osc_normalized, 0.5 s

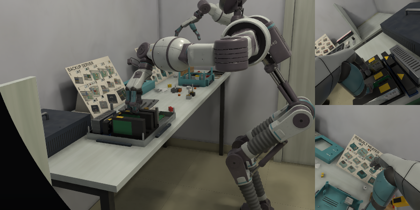R 591 -457 1094, 0 0 -100, 100 0 0, 119, tips 21 -28 143, 30 144 145, 6 145 145. L 483 624 905, -1 1 -100, 1 -100 -1, 26, tips 22 -36 152, 30 -82 154, 6 -83 153. Base. Camera -145 1830 1325, 38 -88 -29, -92 -39 -4

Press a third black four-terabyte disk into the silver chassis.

[0.000, 0.000, 0.000, 0.000, 0.000, 0.000, -1.00, 0.000, 0.000, 0.000, 0.000, 0.000, 0.000, 0.000, 0.000, 0.000, -0.003, 0.001, 0.052, 0.000, 0.000, 0.000, 0.42, -0.007, 0.025, 0.004, 0.000, 0.000, 0.000, 0.000, 0.000, 0.000, 0.000, 0.000, 0.000]
